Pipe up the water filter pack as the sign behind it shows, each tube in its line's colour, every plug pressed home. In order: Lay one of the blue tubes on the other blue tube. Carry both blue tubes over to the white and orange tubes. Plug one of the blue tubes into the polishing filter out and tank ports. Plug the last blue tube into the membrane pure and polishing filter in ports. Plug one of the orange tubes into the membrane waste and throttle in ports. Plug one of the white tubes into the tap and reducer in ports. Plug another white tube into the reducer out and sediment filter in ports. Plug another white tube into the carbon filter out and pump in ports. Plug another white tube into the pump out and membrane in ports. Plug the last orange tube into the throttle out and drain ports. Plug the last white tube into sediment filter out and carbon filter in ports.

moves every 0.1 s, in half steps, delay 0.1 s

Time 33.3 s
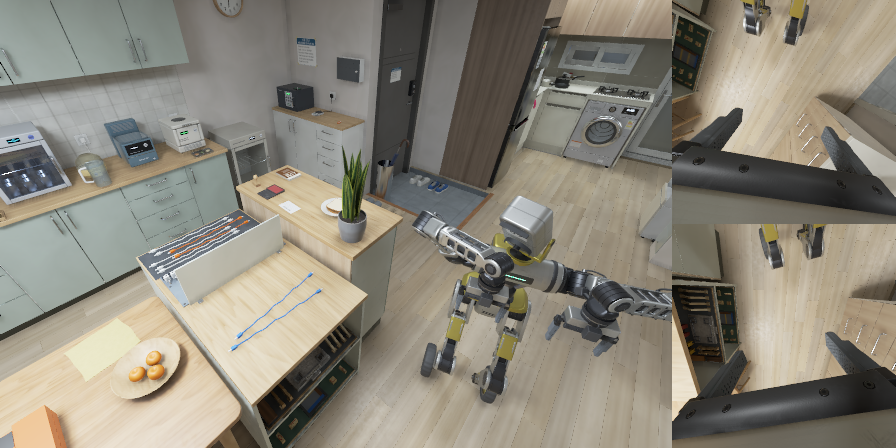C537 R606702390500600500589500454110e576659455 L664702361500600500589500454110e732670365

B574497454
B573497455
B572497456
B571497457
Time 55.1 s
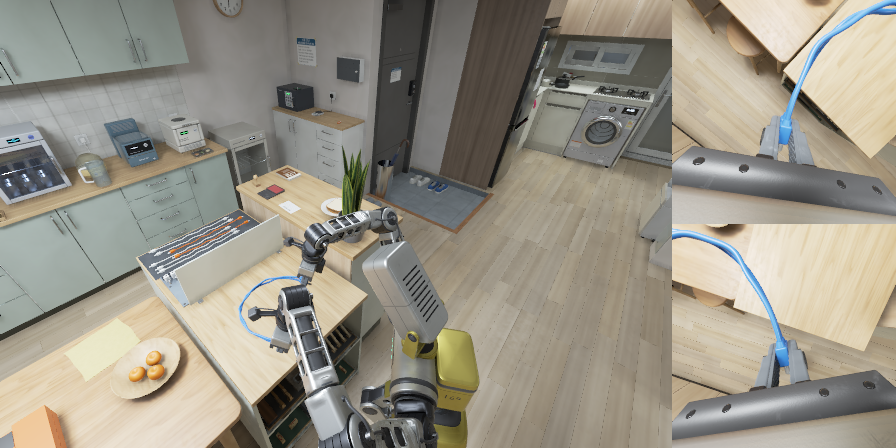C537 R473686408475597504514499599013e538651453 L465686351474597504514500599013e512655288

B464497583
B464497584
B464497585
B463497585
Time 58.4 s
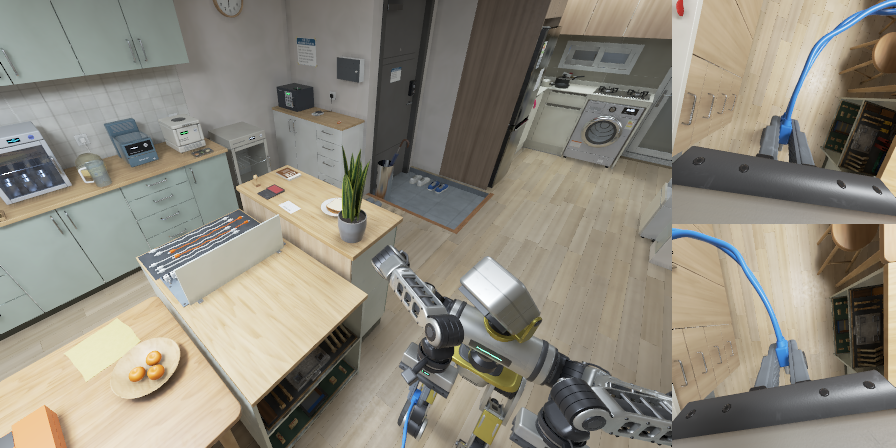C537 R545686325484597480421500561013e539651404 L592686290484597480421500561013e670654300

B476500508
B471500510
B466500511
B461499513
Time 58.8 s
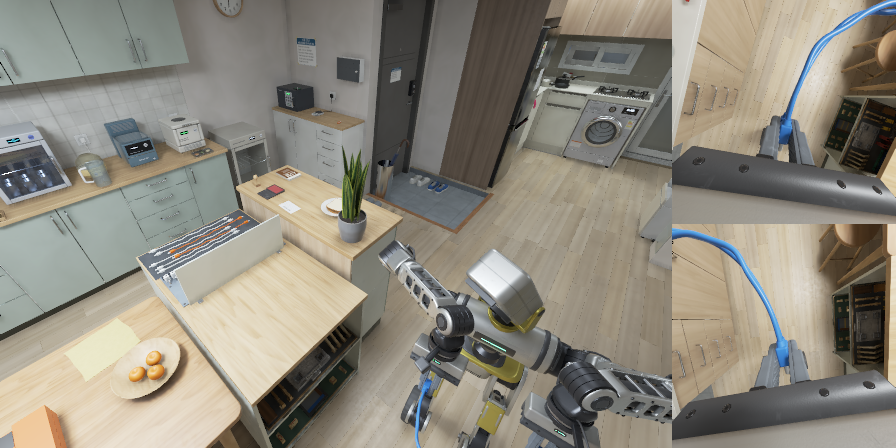C537 R555686332485597480419500559013e546651411 L602686299485597479419500559013e679654310

B456499515
B452499516
B448499517
B444499519
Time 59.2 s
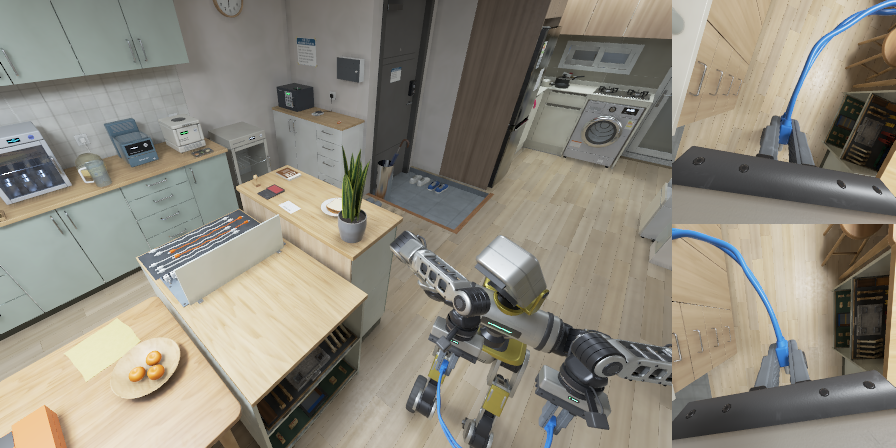C537 R570686345486597479416499555013e557651423 L618686314485597478416500555013e695654329

B440499521
B436499522
B434499522
B432499523
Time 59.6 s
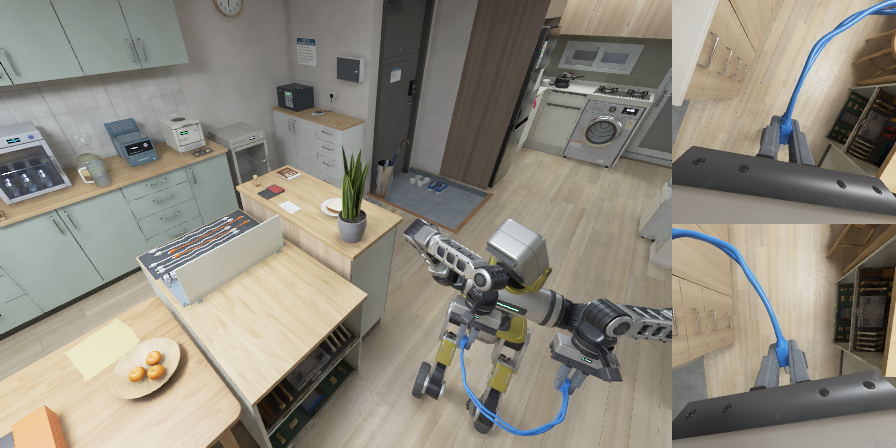C537 R589686363487597478413499549013e571651441 L640686336487597477413500549013e715655356

B430498524
B428498524
B427498524
B426498525
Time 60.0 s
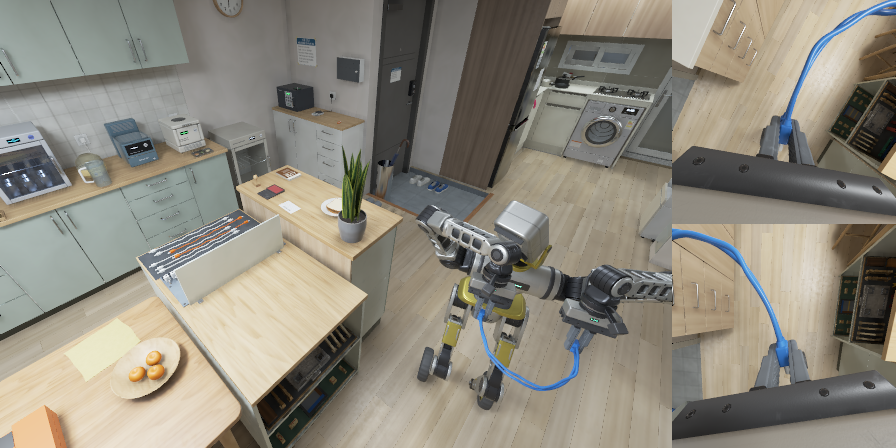C537 R609686386489597477410499543013e585651462 L662686362489597477410500543013e736654387

B426498525
B426499525
L500500500 B427499525
B428498525
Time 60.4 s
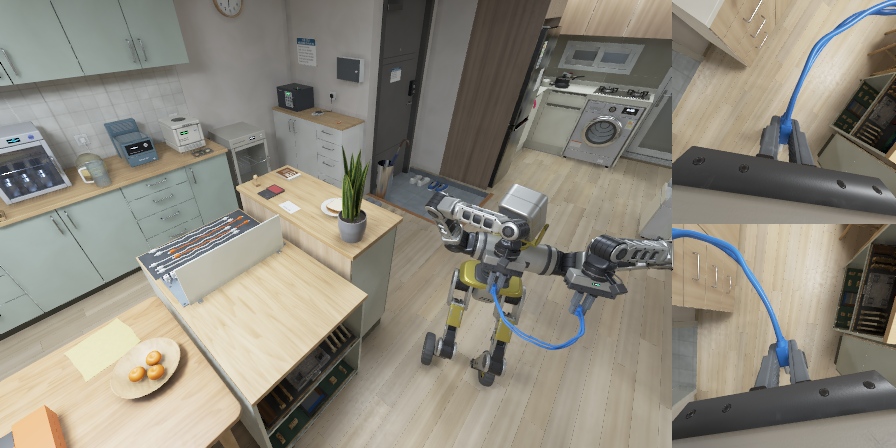C537 R629686410490597476407499536013e599651484 L683686391490597476407500536013e754655422

B429498524
R500500500 B431499523
B434499522
B437499521
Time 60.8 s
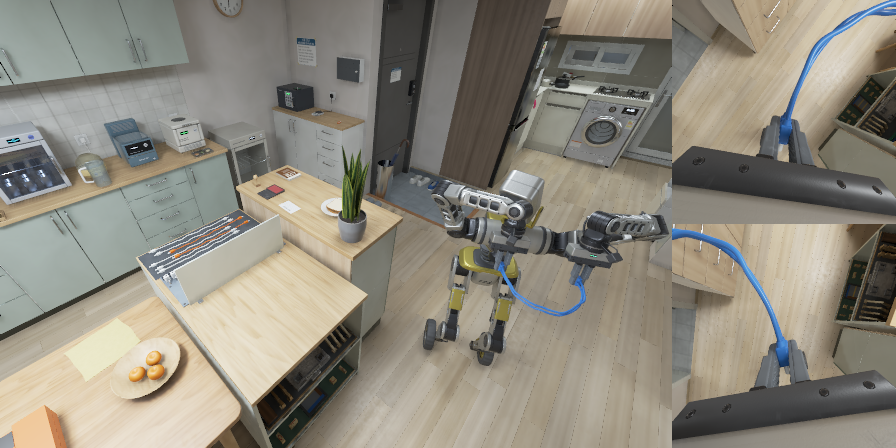C537 R645686435492597476404499529013e610651506 L700686419492597475404500529013e770655455

B440499520
R498500500 B443499519
B447499518
R498500500 B452499517
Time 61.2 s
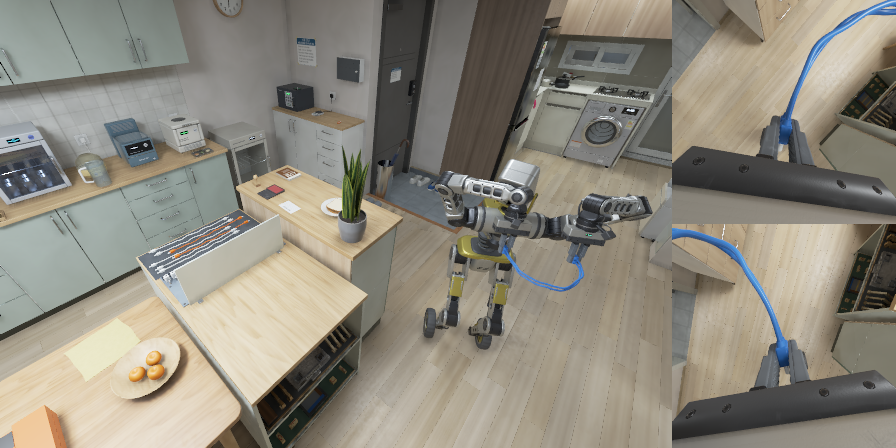C537 R657686456494597475403499523013e618651525 L713686443494597475403500523013e780655483

B456499515
B461499513
B466500512
B471500510
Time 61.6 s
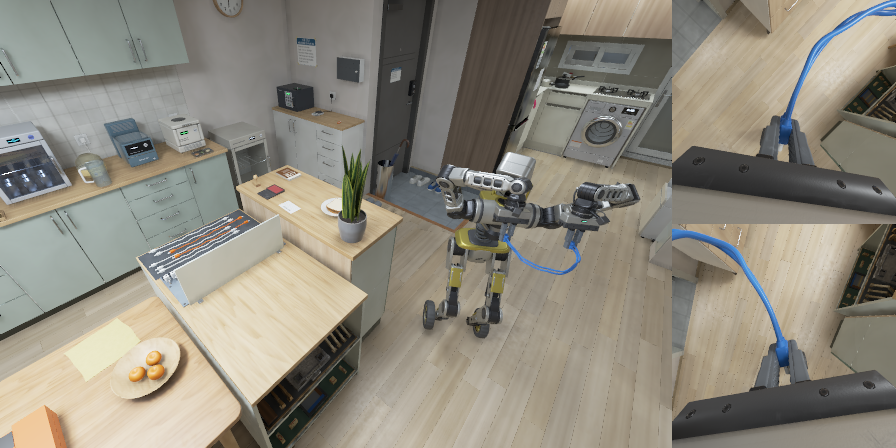C537 R664686471495597475402500519013e623651538 L721686461495596474402500519013e787655503

B476500508
B481500506
B487500504
B493500502
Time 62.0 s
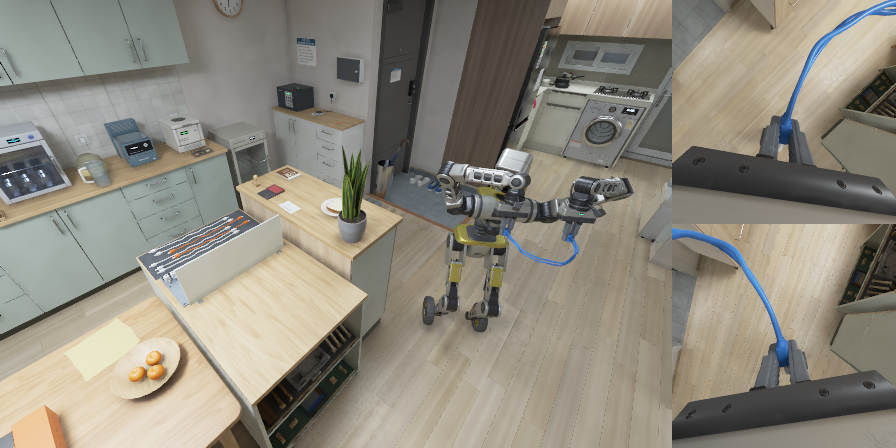C537 R668686479495597475401499517013e625651545 L725686469495596474402500517013e789655513

hold
hold
hold
hold
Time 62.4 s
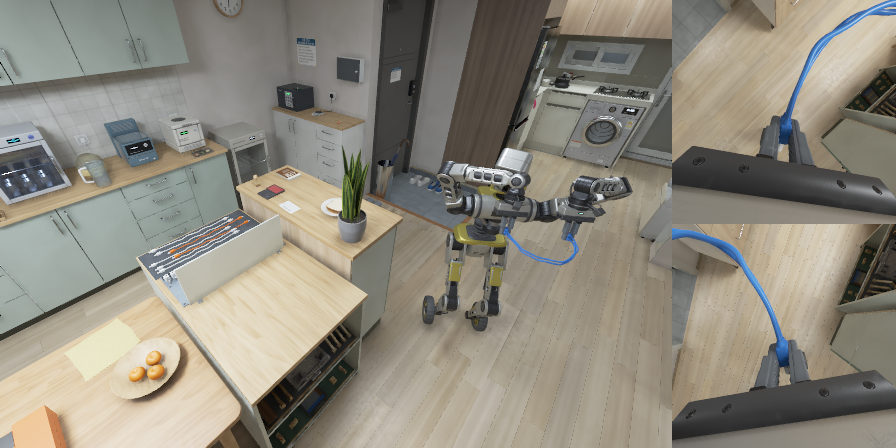C537 R668686479495597475401500517013e625651545 L725686469495597474402500517013e790655514

hold
B498500502
B493500510
B484500522
L503498503 B475499535
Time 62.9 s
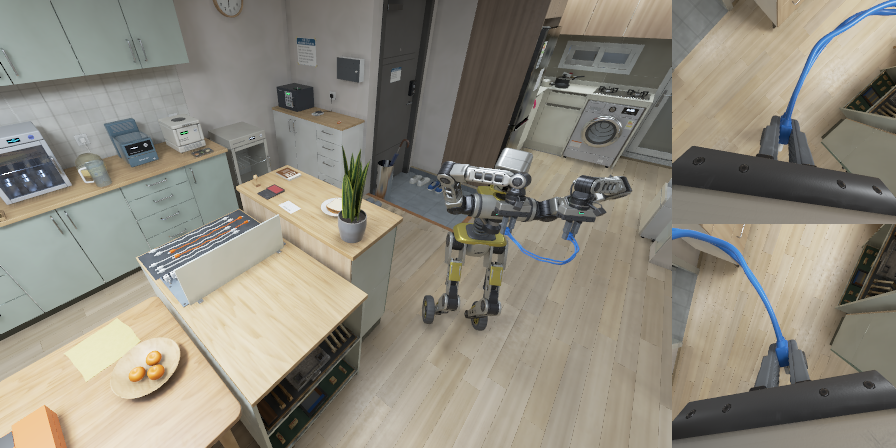C537 R671686480496597475401500514013e627651546 L729686472496597475401500514013e792655519

R503498503 B467499546
B460498556
B454497564
R501498502 L501498502 B450497570
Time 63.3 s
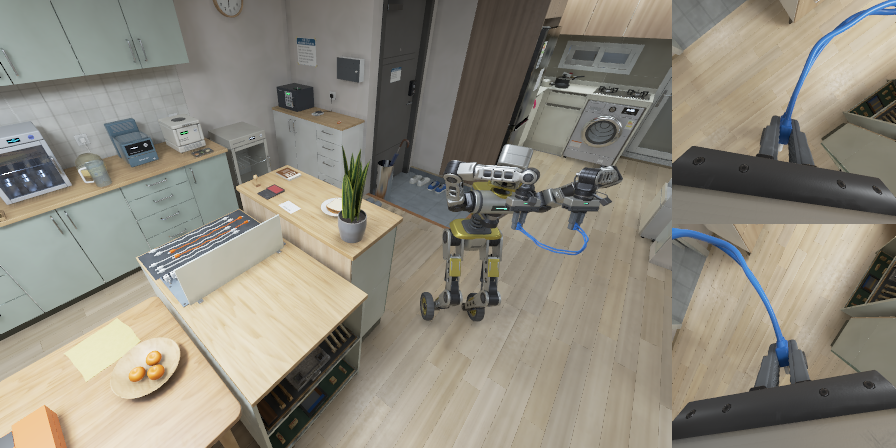C537 R690686491500597475400499498013e635651548 L747686493500597474400500498013e802655549

B447496574
B446496576
B446496577
B448496575
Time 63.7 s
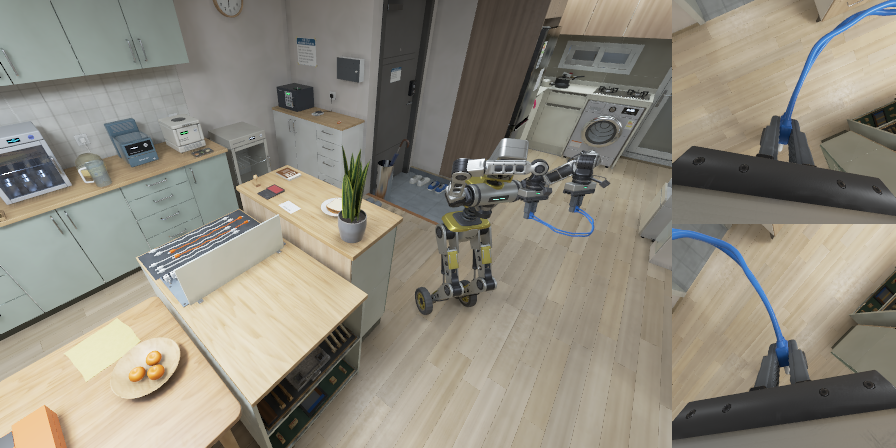C537 R711686512506597475403499475013e645651554 L767686527506597475403500475013e808655594

B450497570
L498500500 B454497564
B460498556
B467498547
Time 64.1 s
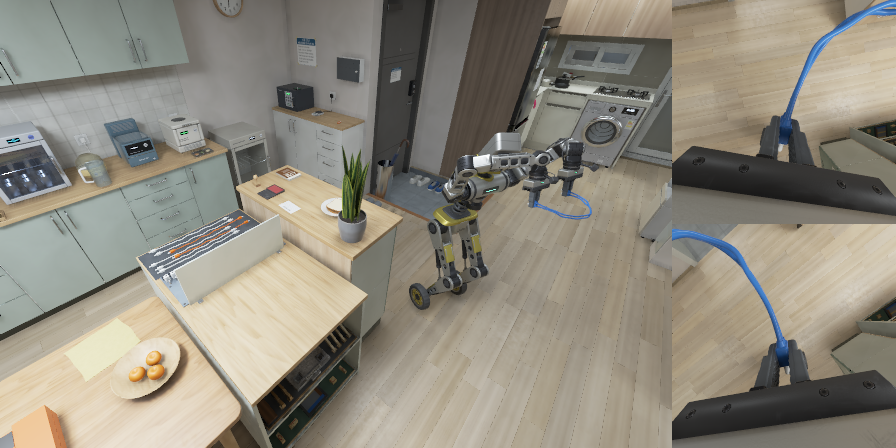C537 R726686533510597477410499457013e652651561 L777686559511596476410500457013e804655632

B475499536
R499502498 B484500524
L499502496 B492500511
R499500496
